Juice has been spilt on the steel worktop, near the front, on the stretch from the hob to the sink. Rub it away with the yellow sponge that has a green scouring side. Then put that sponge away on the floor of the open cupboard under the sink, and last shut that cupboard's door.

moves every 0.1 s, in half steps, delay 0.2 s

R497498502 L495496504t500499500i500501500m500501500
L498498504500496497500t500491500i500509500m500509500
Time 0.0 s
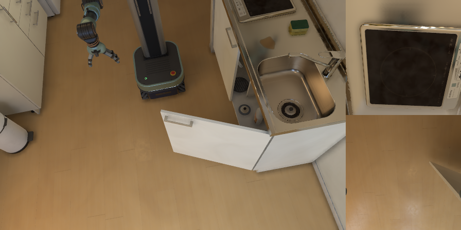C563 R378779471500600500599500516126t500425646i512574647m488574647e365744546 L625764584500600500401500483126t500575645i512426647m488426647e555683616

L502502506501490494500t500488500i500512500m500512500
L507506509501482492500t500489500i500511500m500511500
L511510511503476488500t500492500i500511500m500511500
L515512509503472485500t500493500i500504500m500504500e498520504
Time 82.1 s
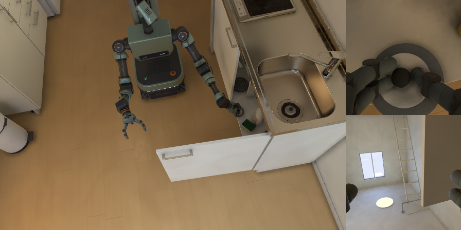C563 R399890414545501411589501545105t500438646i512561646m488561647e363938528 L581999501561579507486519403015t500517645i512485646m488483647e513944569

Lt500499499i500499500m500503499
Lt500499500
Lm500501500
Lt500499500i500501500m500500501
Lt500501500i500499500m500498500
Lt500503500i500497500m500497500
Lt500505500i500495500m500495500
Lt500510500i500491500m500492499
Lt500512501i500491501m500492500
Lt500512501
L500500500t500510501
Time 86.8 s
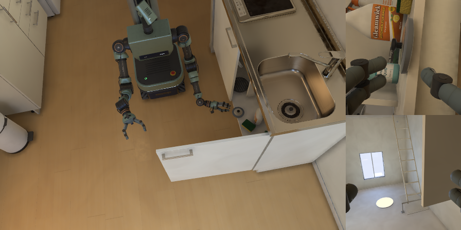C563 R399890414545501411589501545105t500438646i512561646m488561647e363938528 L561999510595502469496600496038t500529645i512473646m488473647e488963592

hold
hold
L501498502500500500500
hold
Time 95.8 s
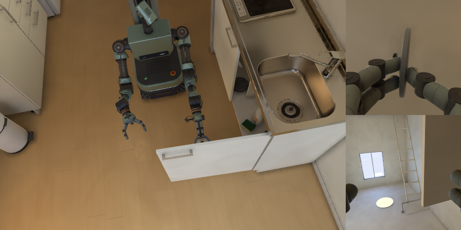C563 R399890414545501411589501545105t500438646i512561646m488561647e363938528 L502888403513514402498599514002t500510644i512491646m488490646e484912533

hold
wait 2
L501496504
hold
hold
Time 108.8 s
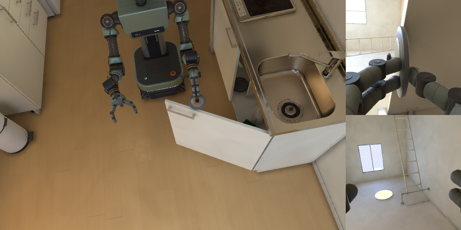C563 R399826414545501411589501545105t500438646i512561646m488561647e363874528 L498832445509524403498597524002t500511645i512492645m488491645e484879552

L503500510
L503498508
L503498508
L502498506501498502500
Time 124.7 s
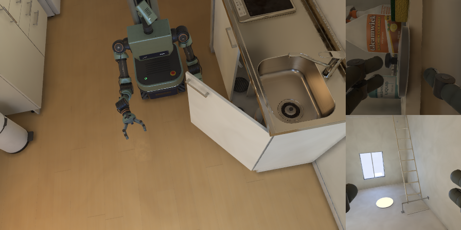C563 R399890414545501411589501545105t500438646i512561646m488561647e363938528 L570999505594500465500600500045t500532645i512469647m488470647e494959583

hold
L494498502
L484498505502502499500
L475496510
L469494512499500498500
L466492511
L467490513497498500500
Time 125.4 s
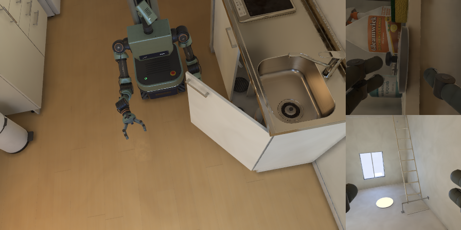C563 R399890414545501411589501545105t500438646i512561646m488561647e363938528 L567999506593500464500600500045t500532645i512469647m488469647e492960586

L474482512492494503500
L485476509488490507500
L495470506485486509500
L501468504482484509500
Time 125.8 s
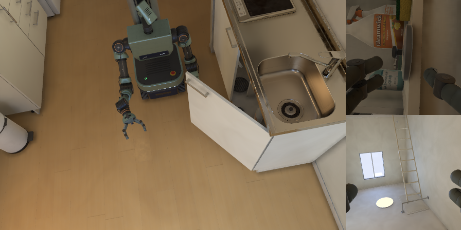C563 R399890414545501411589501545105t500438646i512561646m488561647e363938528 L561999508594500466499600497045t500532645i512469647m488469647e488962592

L504464502479482512500
L506466501478482514500
L506468501479482516500
L503470500478482517500
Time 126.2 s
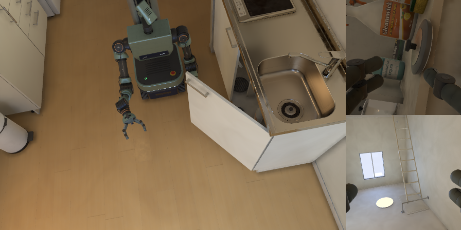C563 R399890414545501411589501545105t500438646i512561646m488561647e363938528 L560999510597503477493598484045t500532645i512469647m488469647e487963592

L504476499479482519500
L505480496479484519500
L506484495479484519500
L508490497479484522500
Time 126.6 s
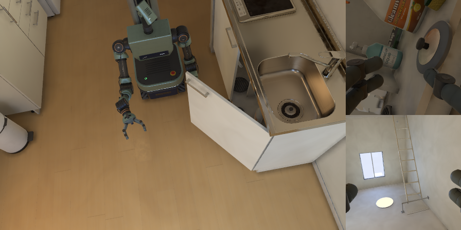C563 R399890414545501411589501545105t500438646i512561646m488561647e363938528 L562994510598516490482592465045t500532645i512469647m488469647e488962589

L509492493479486522500
L511494491478486520500
L513498490478486520500
L514500489479486522500
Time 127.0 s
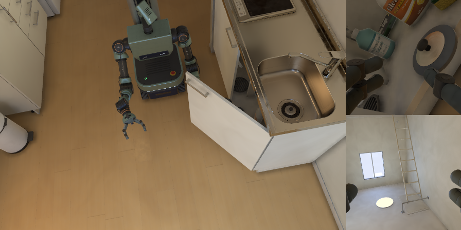C563 R399890414545501411589501545105t500438646i512561646m488561647e363938528 L563993509596528497474583450045t500532645i512469647m488469647e490961587

L517502489480486520500
L519502488480484520500
L519502488479484522500
L520500487478484520500
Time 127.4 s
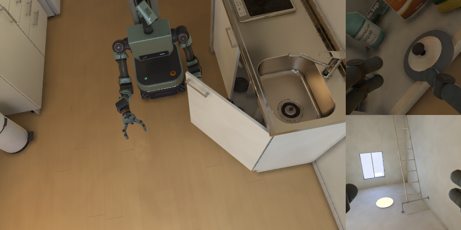C563 R399890414545501411589501545105t500438646i512561646m488561647e363938528 L566993506591542501469569435045t500532645i512469647m488469647e494959582

L523500490479482519500
L521500491479482519500
L521498491481482518500
L521496491481482518500
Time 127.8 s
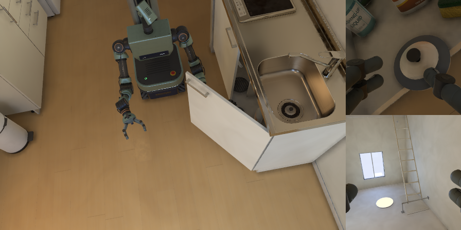C563 R399890414545501411589501545105t500438646i512561646m488561647e363938528 L570995504583556505469553421045t500532645i512469647m488469647e500955577

L519496492481482518500
L517494492480480520500
L515492491482480519500
L514490492482482516500
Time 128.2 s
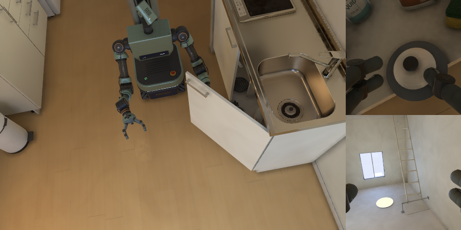C563 R399890414545501411589501545105t500438646i512561646m488561647e363938528 L575995502574567506475536410045t500532645i512469647m488469647e506951574

L511492494485486514500
L509492495490488510500
L506494498495492506500
hold
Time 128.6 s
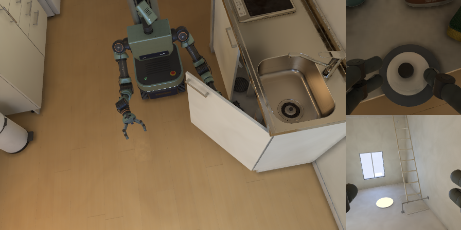C563 R399890414545501411589501545105t500438646i512561646m488561647e363938528 L578994500563577506485521403045t500532645i512469647m488469647e512945570

hold
hold
hold
L504512502t500496500i500504500m500504500
L512526503t500495500i500505500m500505500
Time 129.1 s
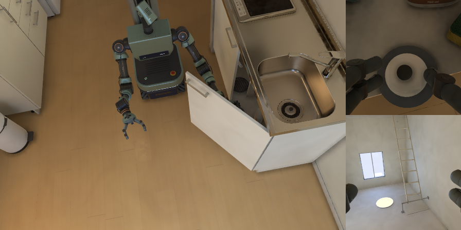C563 R399890414545501411589501545105t500438646i512561646m488561647e363938528 L578994500561579507487519403045t500532645i512469647m488469647e513945570

L512530503i500505500
L510522503t500494499i500504499m500505499
L504518502t500499500i500501500m500501500
L504512502
